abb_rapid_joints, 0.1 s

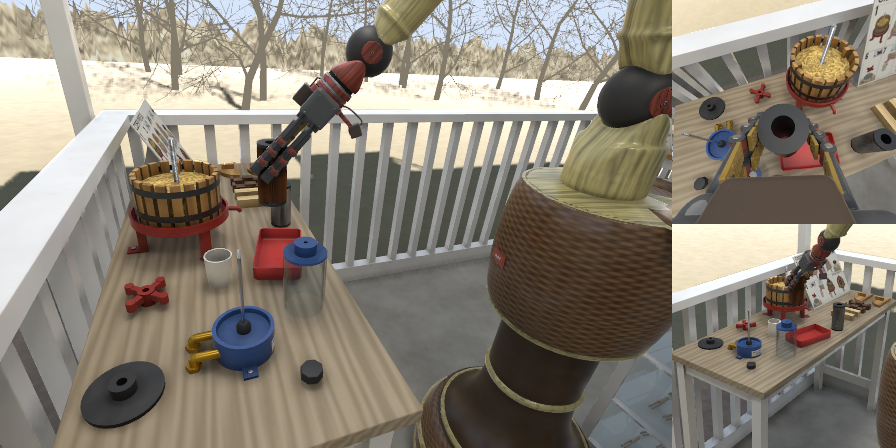R joints -4 11 37 93 0 -1 1, 742 51 268, 65 4 -76, 6 -100 -1, 56. Torso joints 262. Camera 609 735 492, -1 -89 -45, -100 -2 6
MoveAbsJ [-4.0,10.6,36.5,93.4,0.3,-1.3,0.6], vmax, fine, tool0;
g_MoveTo 55.9;
Set_torso [261.6];

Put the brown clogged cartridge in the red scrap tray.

MoveAbsJ [-0.3,13.1,38.3,93.3,-3.1,-5.4,3.5], vmax, fine, tool0;
g_MoveTo 46.6;
